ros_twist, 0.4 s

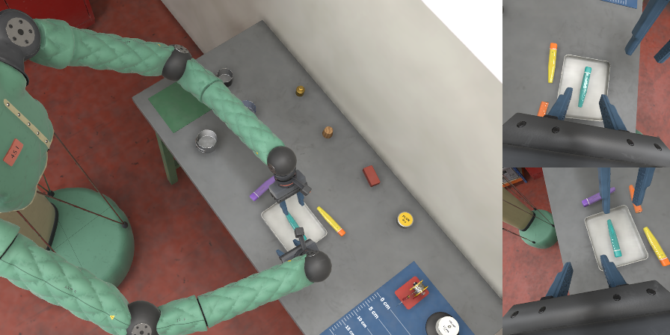R 916 -76 140, -35 40 -85, 76 65 -1, 52. L 915 65 131, 31 -35 -88, -76 -65 0, 50. Camera 794 -535 1949, -2 36 -93, 99 15 4

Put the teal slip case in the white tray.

right_twist: {linear: {x: 0.000, y: 0.001, z: 0.000}, angular: {x: 0.00, y: 0.00, z: 0.00}}
right_gripper: {position: 0.052}
left_twist: {linear: {x: -0.003, y: 0.006, z: 0.021}, angular: {x: 0.00, y: 0.00, z: 0.00}}
left_gripper: {position: 0.050}
